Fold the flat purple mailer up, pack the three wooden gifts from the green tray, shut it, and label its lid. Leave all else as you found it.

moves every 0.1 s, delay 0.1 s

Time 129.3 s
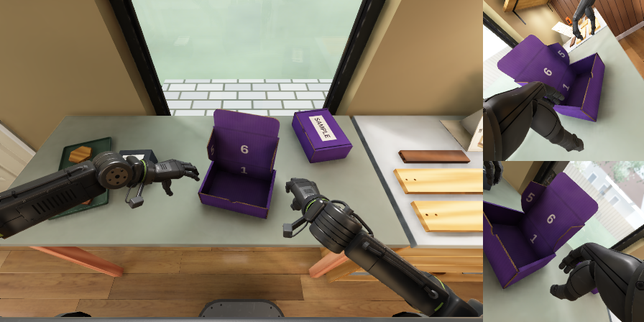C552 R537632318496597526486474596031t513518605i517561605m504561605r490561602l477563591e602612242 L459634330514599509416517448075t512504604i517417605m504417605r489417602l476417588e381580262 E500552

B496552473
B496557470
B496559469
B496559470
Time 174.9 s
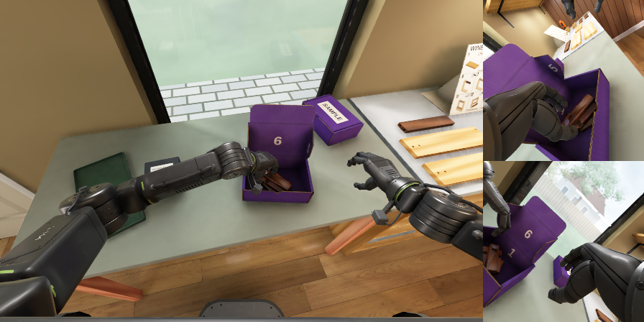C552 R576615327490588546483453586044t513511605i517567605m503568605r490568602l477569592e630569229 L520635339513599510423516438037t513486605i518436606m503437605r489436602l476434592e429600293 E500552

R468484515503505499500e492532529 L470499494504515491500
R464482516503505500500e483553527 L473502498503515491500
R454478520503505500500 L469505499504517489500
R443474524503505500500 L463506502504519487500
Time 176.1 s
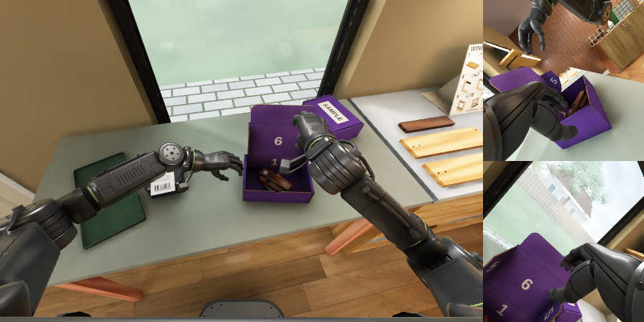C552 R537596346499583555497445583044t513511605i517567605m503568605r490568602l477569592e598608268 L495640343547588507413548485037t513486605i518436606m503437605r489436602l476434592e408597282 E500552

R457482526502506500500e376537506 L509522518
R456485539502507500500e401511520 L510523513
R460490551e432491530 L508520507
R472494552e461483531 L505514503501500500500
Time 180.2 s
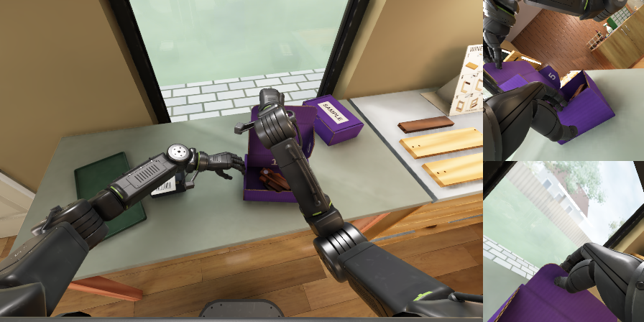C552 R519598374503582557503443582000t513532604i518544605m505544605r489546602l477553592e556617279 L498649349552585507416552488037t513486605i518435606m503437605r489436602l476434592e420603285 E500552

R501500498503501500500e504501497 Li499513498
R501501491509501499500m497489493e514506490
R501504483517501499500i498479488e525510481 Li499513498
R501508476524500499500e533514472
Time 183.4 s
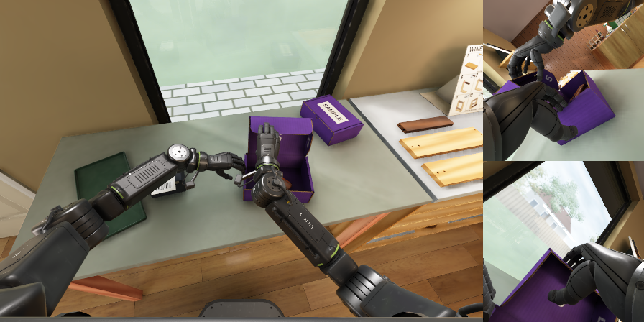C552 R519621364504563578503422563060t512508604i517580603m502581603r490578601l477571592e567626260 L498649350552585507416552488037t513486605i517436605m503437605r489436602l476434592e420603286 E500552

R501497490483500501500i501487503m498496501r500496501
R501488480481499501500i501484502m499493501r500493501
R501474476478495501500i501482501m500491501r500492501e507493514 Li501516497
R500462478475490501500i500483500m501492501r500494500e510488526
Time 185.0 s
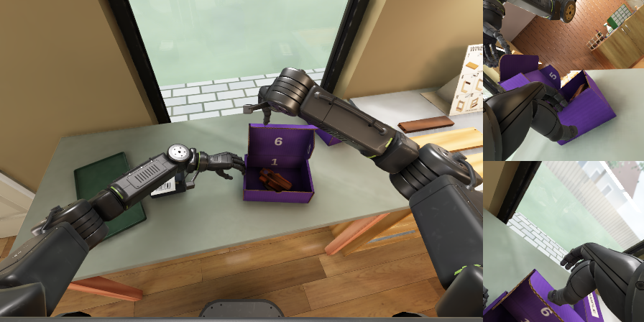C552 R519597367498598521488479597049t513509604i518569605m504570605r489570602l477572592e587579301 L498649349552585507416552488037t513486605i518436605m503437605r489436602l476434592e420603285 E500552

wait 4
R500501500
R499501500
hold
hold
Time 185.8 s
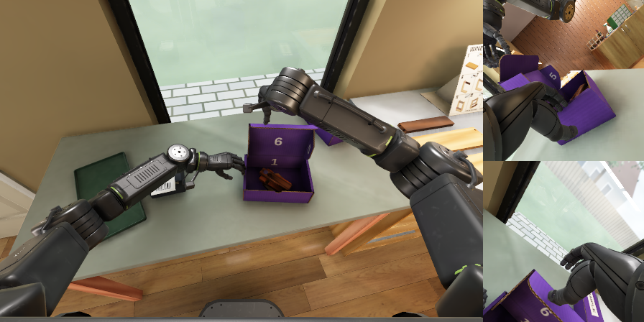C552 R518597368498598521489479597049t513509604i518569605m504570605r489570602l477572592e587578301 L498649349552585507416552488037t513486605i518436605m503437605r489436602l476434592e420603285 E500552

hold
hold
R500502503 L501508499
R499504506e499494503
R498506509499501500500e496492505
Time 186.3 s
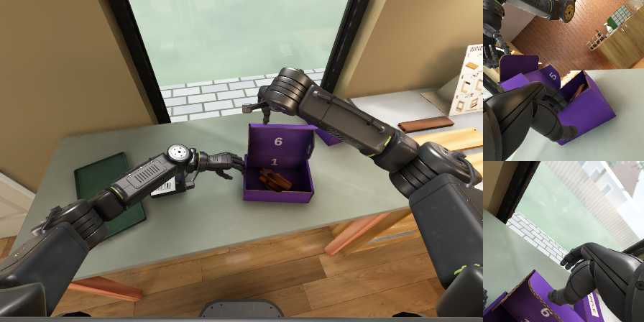C552 R518598368498598521489479597049t513509604i518569605m504570605r489570602l477572592e587579301 L498649349552585507416552488037t513486605i518436605m503437605r489436602l476434592e420603285 E500552

R498508511e496491505 Li499515497
R498510509e497493504
R499511505499500500500e500494502
R500510498e504495500
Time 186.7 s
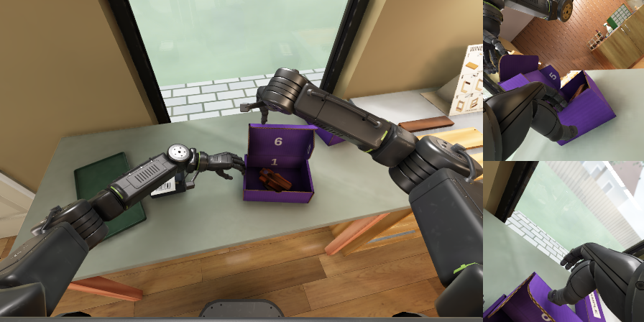C552 R517600371498598520490480598049t513509604i518569605m504570605r489570602l477572592e586576303 L498649349552585507415552488037t513486605i518437605m503437605r489436602l476434592e420603285 E500552

R501508491499500500500e506494499
R500509481498500500500e509490499
R499513471496500500500e511485499
R498522460494500500500e514482498 Li499514498
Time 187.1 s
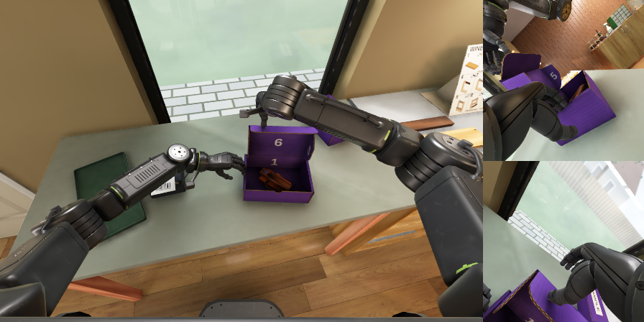C552 R517603367498598518490482598048t512509604i518569605m504570605r489570602l477572592e587574303 L498648349552585507415552488036t513486605i517437605m503437605r489436602l476434592e420603285 E500552

R497531452492500499500e512480499
R498541454491500499500e509480500
R499548460e502484502
R500549469501501500500e502495500
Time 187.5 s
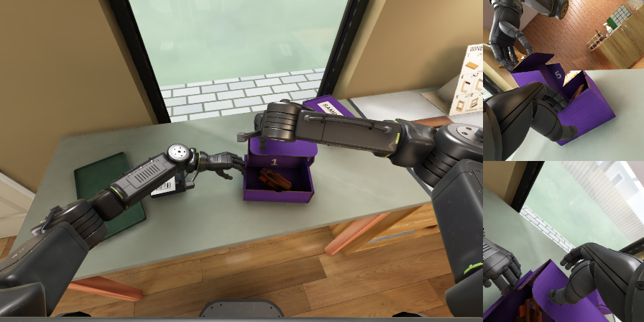C552 R516612353499599511489489599048t512510604i518570605m504570605r489570602l477572592e592568302 L498648349552585507415552488037t513486605i517436605m503437605r489436602l476434592e420603285 E500552

R501546476510500501500e501510497
R501540482516500502500e501522494
R501535487519500502500
R500531491518500502500 Li500514497
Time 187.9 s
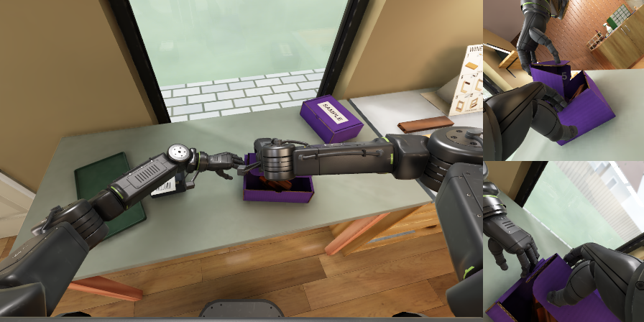C552 R516626346498598521490479597051t513506604i518571605m504570605r489570602l477572592e592569302 L498649349552585507415552488037t513486605i517436605m503437605r489436602l476434592e420603285 E500552

R500527494517500502500t499503501
R500524495517499502500i500498501
R501522494518499502500t499504500r500498500l500499500
R501521492519500502500t500510499i500496500m500498499r500494500l500495500 Li500514498
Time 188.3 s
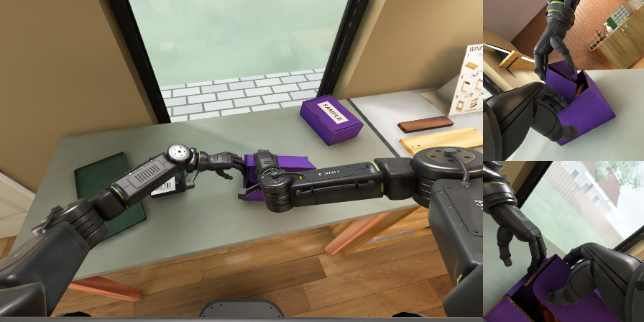C552 R516634344496592539490461592052t513506605i518570606m504570605r489570602l477572592e592578299 L498649349552585507415552488037t513486605i517437605m503437605r489436602l476434592e420603286 E500552

R501520491518500502500
R500515493506500501500e499520490
R499509495491500499500t500507500i500495500m500498500r500499500e501505497 Li500514498
R499505496479500498500t500506500i500495500e501493503
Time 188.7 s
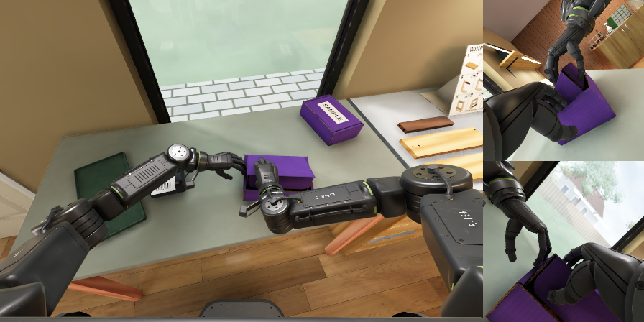C552 R516640342495586551491449585049t513509604i518570605m504570605r489566602l477567592e591586296 L498649349552585507415552488037t513486605i518436605m503437605r489436602l476434592e420603285 E500552

R499505497474500497500e500486507
R499506498473500497500m500498500e499484509
R499507498474500498500e497485509
R499509498477500498500t500503500i500497500m500498500 Li499513497
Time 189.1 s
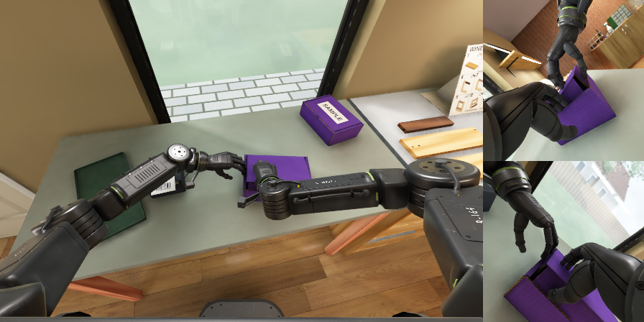C552 R516642340498596527490473596046t513511605i518569606m504570605r489565602l477567592e591583297 L498648349552585507415552488037t513486605i518436606m503437605r489436602l476434592e420603285 E500552

R499510499481500499500t500503500i500496500m500497500l500497500
R500510499487500499500t499502500
R500510499492500499500t499500500
R500510499i500497500
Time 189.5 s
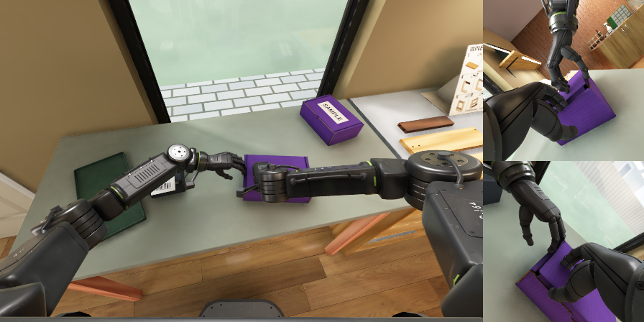C552 R515644339499600508490492599044t513513605i518569606m503570605r489565602l477564592e590580299 L498648349552585507415552488037t513486605i518436605m503437605r489436602l476434592e420603285 E500552

R500509499t500498500i500499500m500499500r500505500l500508500 Li500513498
Rt500496500i500501500m500502501
R501505500499500500500
hold
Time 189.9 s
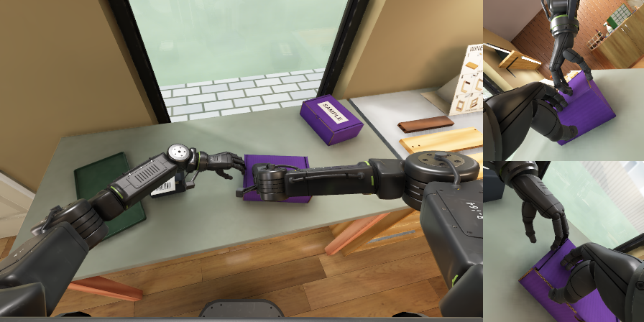C552 R515646338500600506490494599047t513510605i518570606m503569605r489570602l477571592e589580299 L498648349552585507415552488037t513486605i518436605m503437605r489436602l476434592e420603285 E500552

hold
Li499513499
hold
Rm500502501 L500507499
L497500500
L492491500
L483479501
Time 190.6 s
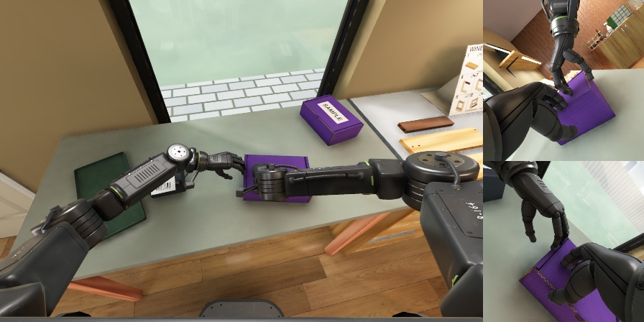C552 R515646339499600506490494599048t512509605i518570606m503569605r489570602l477572592e590581299 L498648349551586507415552488037t513486605i517437606m503437605r489436602l476434592e420603285 E500552

Ri500501500m500503501 L476466501i500500499
Rm500504501 L475464500i501490501e474480499
R501501499m500505501 L478469500i501489501
R501493499 L486480500
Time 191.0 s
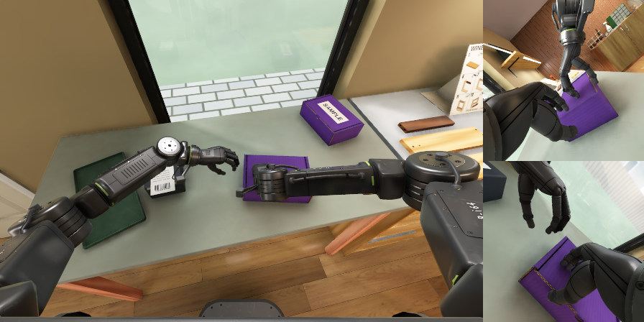C552 R515646338499600506490494599047t513509605i518569605m503568605r489570602l477572592e590580299 L492640349550587507414550488033t513486605i517444604m503437605r489436602l476434592e413599284 E500552

R504484499i500501500
R516476497m500502500 L498496499
R529472493m500498500e530479490 Li500499500
R542475489i500499500e540479481
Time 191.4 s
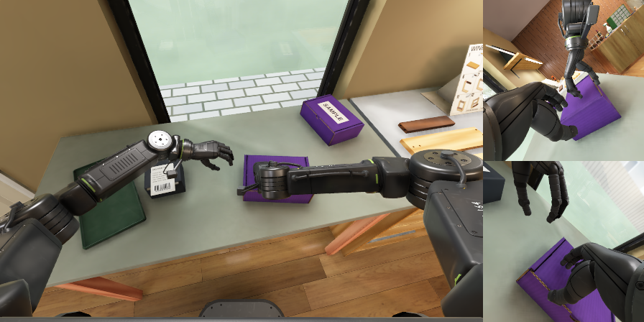C552 R517642337500600505490495599050t513509605i518570605m503573606r489570602l477572592e592579298 L488636349550587507414550488036t513486605i518437605m503437605r489436602l476434592e409596283 E500552

R550479487m500498500e545478474
R554483486e547478468
R554485487
R547488488
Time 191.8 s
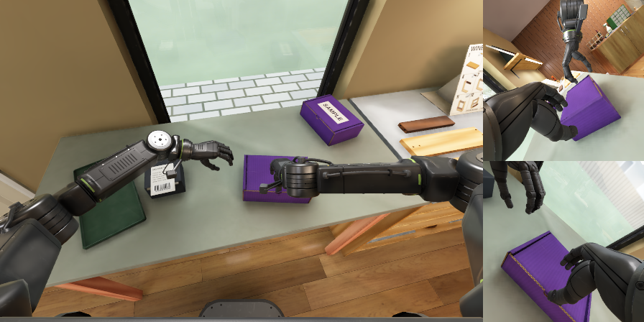C552 R531635334499600506490494599049t513509605i518570605m503570606r489570602l477572592e605572291 L488636349550587507414550488037t513486605i518436605m503437605r489436602l476434592e409596283 E500552

R538491490
R524494493
hold
hold
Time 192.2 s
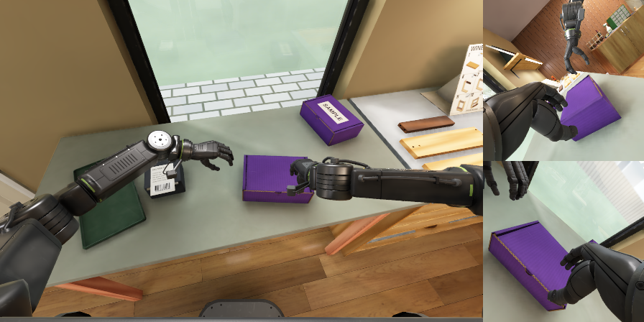C552 R544632331499600506490494599049t513509605i518570605m503570606r489570602l477572592e615567281 L488636349550587507414550488037t513486605i518436605m503437605r489436602l476434592e409596283 E500552

hold
hold
hold
hold
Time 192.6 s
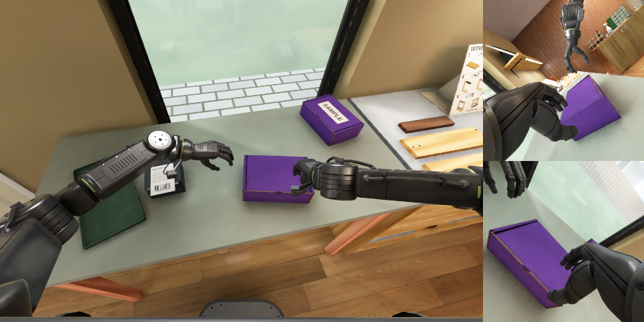C552 R545632331499600505490495599049t513509605i518570605m503570606r489570602l477572592e616567280 L488636349550587507414550488037t513486605i518436605m503437605r489436602l476434592e409596283 E500552

hold
hold
R499499498 L501499498
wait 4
R505499505500499500500t500505500i500495500m500494500r500494500l500496500 L494499496501495499500t500495500i500504500m500505500r500505500l501505500
R512498512499497500500t500511500i500489500m500488500r500489500l500490500 L489499492502489498500
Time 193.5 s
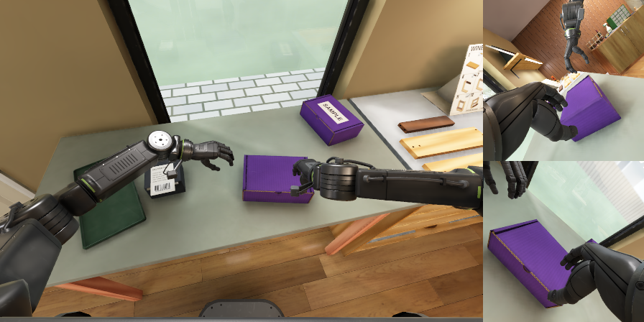C552 R545632331499600505490495599049t513509605i518570605m503570606r489570602l477572592e616567280 L488636349550587507414550488037t513486605i518436605m503437605r489436602l476434592e409596283 E500552

R521497521499496500500t500511500i500488500m500487500r500488500l500490500 L480498487504481497500t500498500i500502500m500501500
R528496528499495500500t500511500i500487500m500487500r500488500l500490499 L474497483506474496500t500489498i500505499m500502499r500501500
R532496533499494500500t500509500i500494500m500494500r500495500l500491500 L470496480507469496500t500498500i500501500m500501500
R533496535498494500500t500504500i500495500m500496500r500495500l500496500 L469496479507467495500t500493499i500503500m500503500e460484458
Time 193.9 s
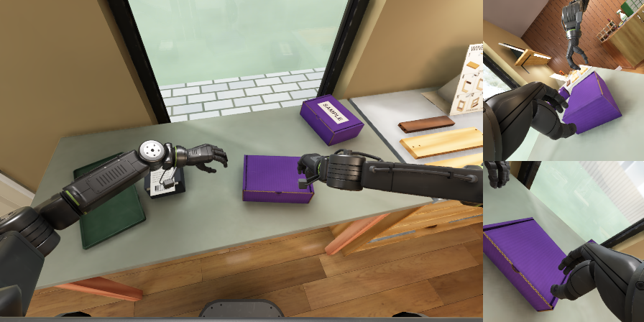C552 R550631336499600504486496599024t513520605i518557606m503557606r489557602l477561592e618565278 L483635346549585518419553475028t513480604i518440605m503440605r489441602l477439592e401596275 E500552

R530496532499495500500t500504500l500497500 L469496479507467495500t500504501i500499501m500500501
R524496526499496500500t500505498i500495499m500497499 L470495479508467494500
R515497516t500502500i500499500m500499500 L469495479508467494500m500499500
R508498508i500501500 L468495479508466494500
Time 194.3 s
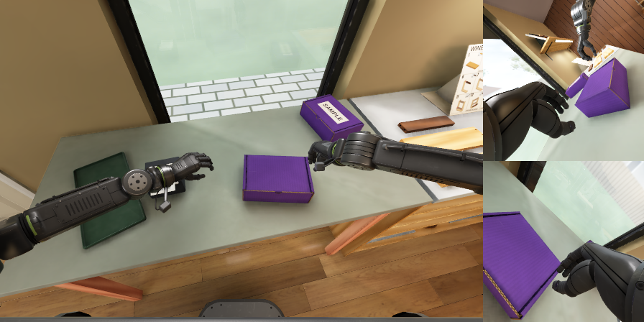C552 R560630347499600502480498598013t513526605i518551605m503552606r489553602l477555592e620562277 L474634341542581542434559453025t513479605i518441605m503442606r489441602l477439592e389588264 E500552

Rm500501500 L467497479507466495500
L467499479507466495500
L467500480507466496500
L468502480507466496500
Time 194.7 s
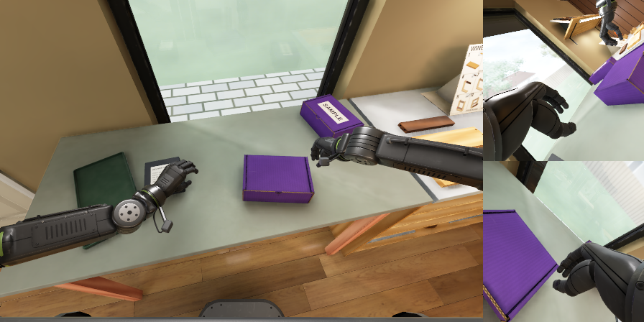C552 R562630349499600502479498598013t513526605i518552605m503552606r489553602l477555592e620561277 L463633335528574561459567438027t513480605i518441606m503441605r489441602l477439592e384583258 E500552

L469505481507466496500
L470508481507466496500
L470512482508465496500e515534484
L471515482508466496500e519539479
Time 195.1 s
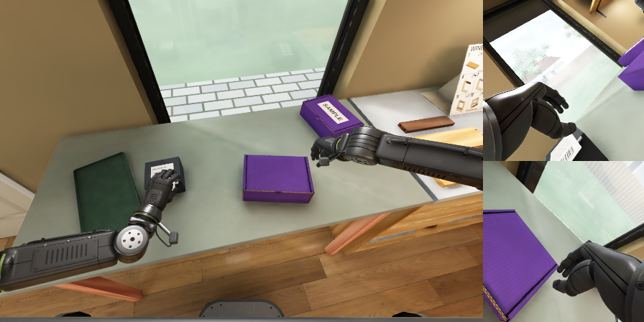C552 R562630349499600502479498598014t513526605i518552605m503553605r489553602l477555592e620561277 L453634330507568573486573433027t513480605i518441606m503441605r489441602l477439592e384587254 E500552

L475517484507470496500e520539476
L480516487505476497500e519534476
L486511491503484498500e514524482
hold
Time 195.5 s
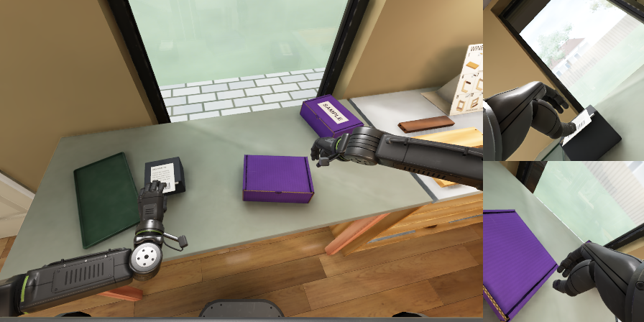C552 R562630349499600502479498598014t513526605i518552605m503553605r489553602l477555592e619561277 L444638325485563576511578438027t513480605i518441606m503441605r489441602l477439592e390599247 E500552

hold
L499501499
hold
hold
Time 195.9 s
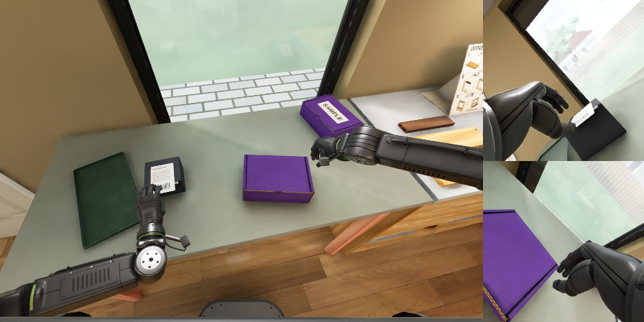C552 R562630349499600502479498598014t513526605i518552605m503553605r489553602l477555592e619561277 L442640324480562576516578440027t513480605i518441606m503441605r489441602l477439592e391602244 E500552

L499502502
L498505505e504504498
L497508510e507508496
L496512513e509511494
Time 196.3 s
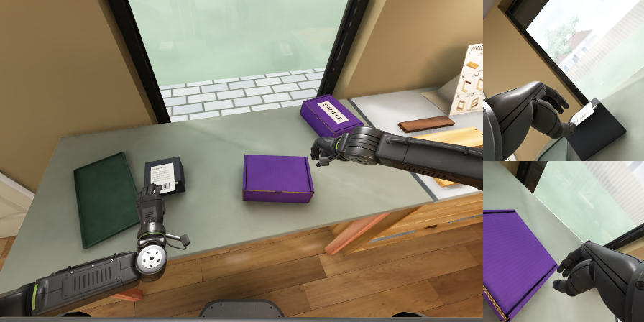C552 R562630349499600502479498598014t513526605i518552605m503553605r489553602l477555592e619561277 L441641325480562576516579440027t513480605i518441606m503441605r489441602l477439592e392602244 E500552

L495514515e511513493
L495514516e512513494
L496512514e511512495
L496509511e509510496
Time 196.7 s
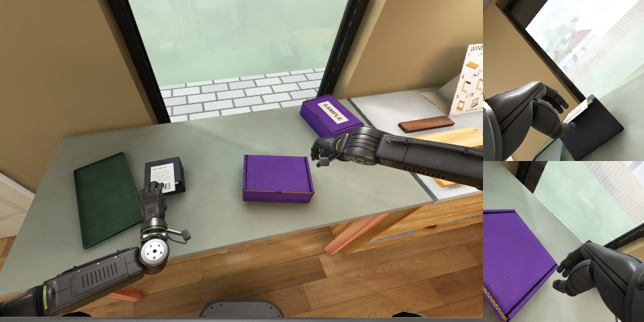C552 R562630349499600502479498598014t513526605i518552605m503553605r489553602l477555592e619561277 L440645330480562576516579440027t513480605i518441606m503441605r489441602l477439592e395606242 E500552

L497506507
hold
hold
hold
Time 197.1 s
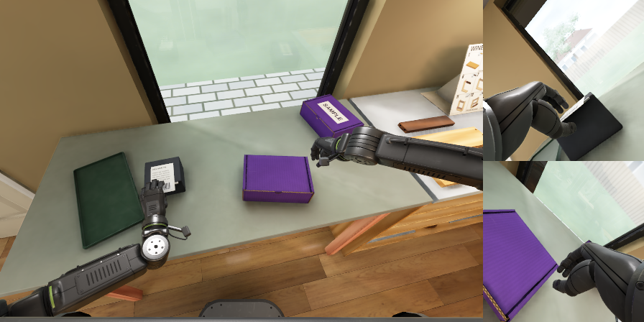C552 R562630349499600502479498598014t513526605i518552605m503553605r489553602l477555592e619561277 L439647333480562576516578440027t513480605i518441606m503441605r489441602l477439592e397608241 E500552

hold
Lt500494500i500506500m500505500r500504500l500504500
hold
Lt500494500i500506500m500505500r500504500l500504500
Lt500494500i500507500m500505500r500504500l500505500
Lt500495500i500506500m500505500r500504500l500505500
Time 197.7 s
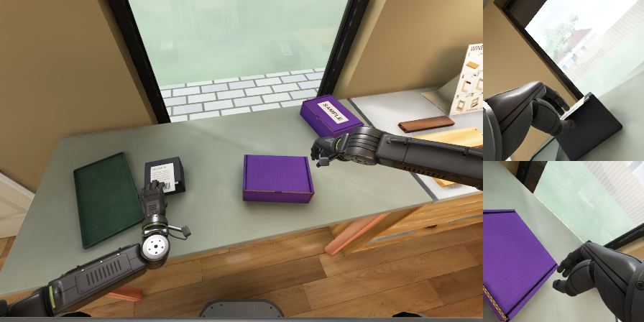C552 R562630349499600502479498598014t513526605i518552605m503553605r489553602l477555592e619561277 L439647333480562576516578440016t513475605i518447606m503446605r489445602l477442592e397608241 E500552

Lt500495500i500507500m500505500r500504500l500505500
Lt500494500i500507500m500505500r500504500l500505500
Lt500494500i500502499m500505500r500504500l500505500
Lt500497499i499503499m500501500r500505500l500506500
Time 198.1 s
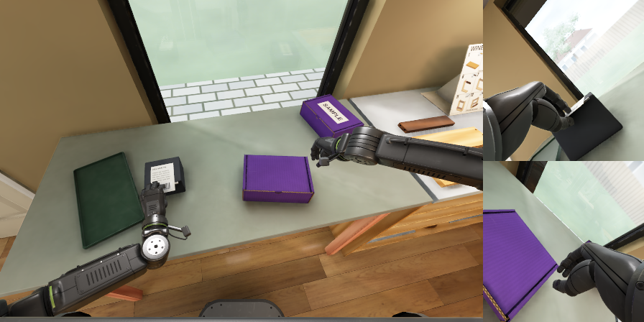C552 R562630349499600502479498598014t513526605i518552605m503553605r489553602l477555592e619561277 L439647333480562576516578440006t513471605i518452607m503452606r489449602l477449592e397608241 E500552

Lt500491497i499507498m500502499r500509500l500508500
Lt501490496i499509497m500503498
Lt501491497
Lr501503499
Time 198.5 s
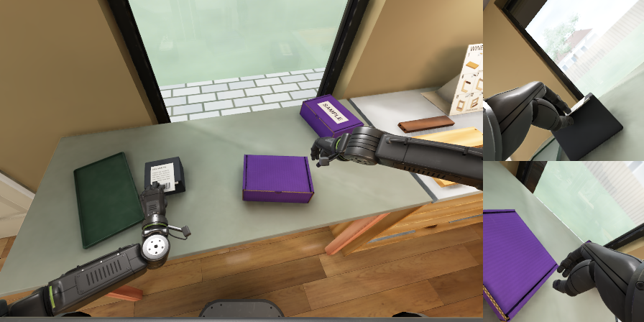C552 R562630350499600502479498598014t513526605i518552605m503553605r489553602l477555592e619561277 L439647333480562576516579440004t513469605i518454606m503452606r489455603l477457592e397608242 E500552

Lt501491497r501504498
Lt501490497
Lt501489496i500508497m500502499
L500500499
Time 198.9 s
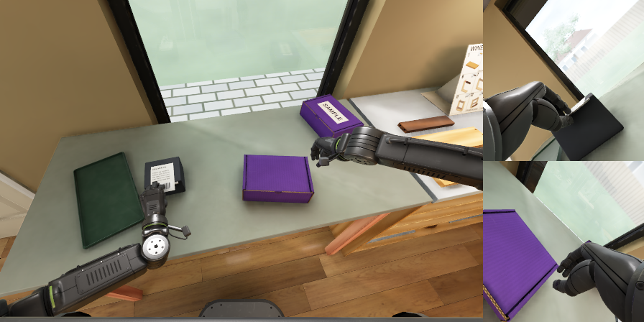C552 R562630350499600502479498598014t513526605i518552605m503553605r489553602l477555592e619561278 L439647333480562576515579440002t513468605i518454606m503453605r489456603l477458592e397608242 E500552

Lt501487495i499510496m500503498
L500500499
L500499499t501487495i499511496m501504498r501505498
hold
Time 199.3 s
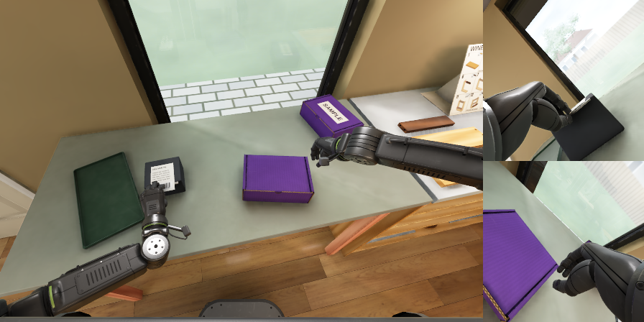C552 R562630350499600502479498598014t513526605i518552605m503553605r489553602l477555592e619561277 L439646333480561576515579441000t513466604i518454606m503453605r489456603l477458592e397608242 E500552

Le501501497
L500500499
hold
hold
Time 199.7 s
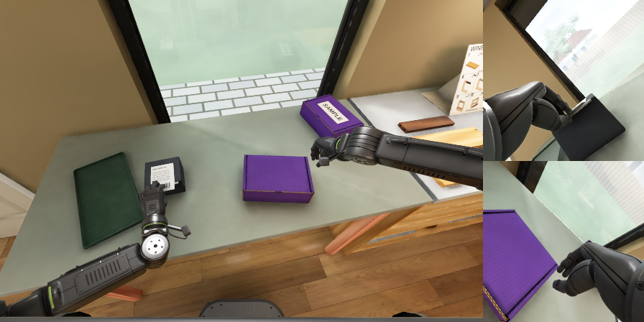C552 R562630349499600502479498598014t513526605i518552605m503553605r489553602l477555592e619561277 L439646333480562576516579440000t513466604i519455606m504454604r489456603l477458592e397608241 E500552

Lt501489496m500502500r501505497
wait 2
L500497499
L499493500500500500500
R500499498 L499487503501500500500
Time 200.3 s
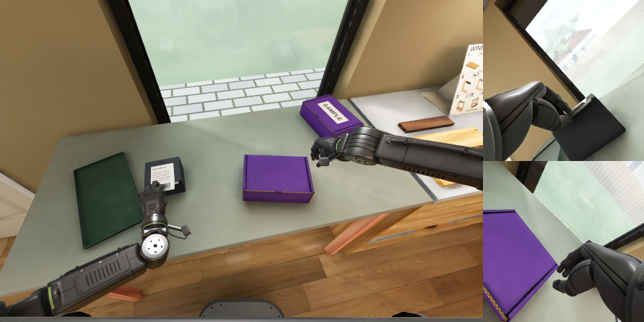C552 R562630349499600502479498598014t513526605i518552605m503553605r489553602l477555592e619561277 L439646333480562576516579440000t513466604i519455606m504454605r489456602l477458592e397608241 E500552

R500499498 L499482505
L498477506502500500500
L498474508
L497471509502500500500t502490496i498510496m500502498r500499501
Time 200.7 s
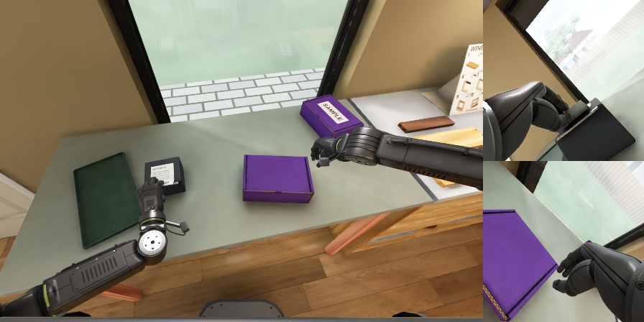C552 R562630349499600502479498598014t513526605i518552605m503553605r489553602l477555592e620561277 L439641334480561577515579441000t513464603i519456606m504455605r490459600l477458592e396607241 E500552

L497468509502500501500
L498467504503500501500
L502466497503501501500e494494496
L513463486502507500500e491492489
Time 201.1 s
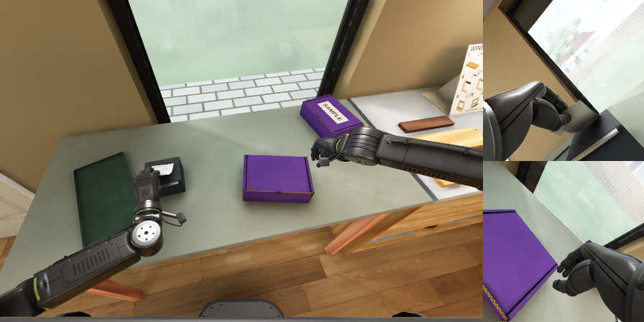C552 R562630349499600502479498598014t513526605i518552605m503553605r489553602l477555592e620561277 L438632337479559578515581443000t513464603i518456606m504454604r490459601l477458592e394604243 E500552

L526461478501515500500e487486488
L535469483501522500500
L540480493501528500500
L541491503501531500500
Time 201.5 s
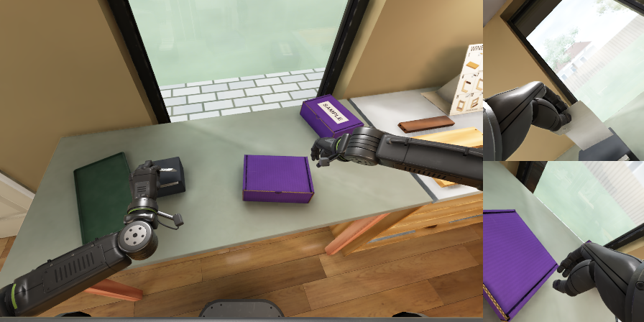C552 R562630349499600502479498598014t513526605i518552605m503553605r489553602l477555592e620561277 L445620333489558581508581442000t513464603i518456606m504454604r490459601l477458592e390601240 E500552

L542497509500532500500
L541499511500533500500
L542499512500533499500
L542499512500533499500
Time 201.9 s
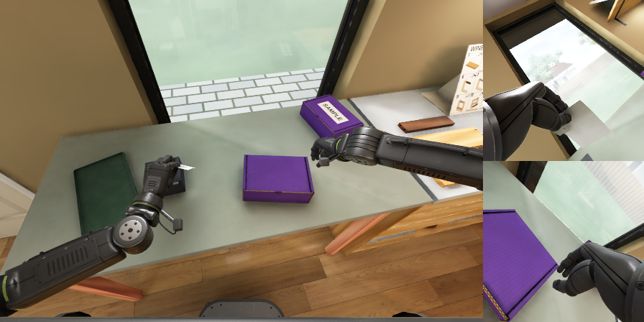C552 R562630349499600502479498598014t513526605i518552605m503553605r489553602l477555592e620561277 L459618335516558580489582443000t513464603i518456606m504454604r490459601l477458592e388598243 E500552

L542499512500533499500
L540499512500532500500
L538500512500530500500t502491497m500504498e514509526
L538501513499529500500e509492544
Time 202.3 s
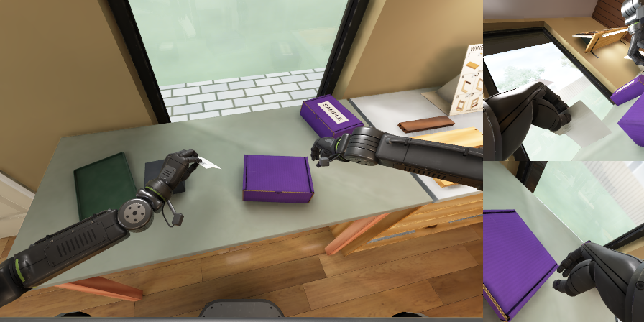C552 R562630349499600502479498598014t513526605i518552605m503553605r489553602l477555592e620561277 L473617339543557570471582452000t513464603i518456606m504454604r490459601l477458592e390599250 E500552

L539502514499530501500e505470564
L540501515499531501500e508452579
L540501515499533501500
L540501515499533502500
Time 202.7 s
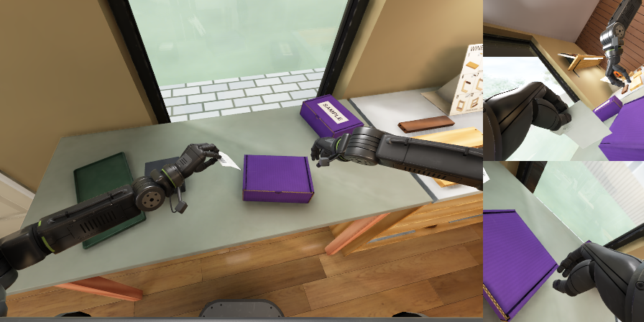C552 R562630349499600502479498598014t513526605i518552605m503553605r489553602l477555592e620561277 L487617343564556553458583464000t513464603i518456606m504454604r490459601l477458592e393594266 E500552

L541500514499534502500
L542500514500534502500
L544499514500534502500
L552501513500532502500
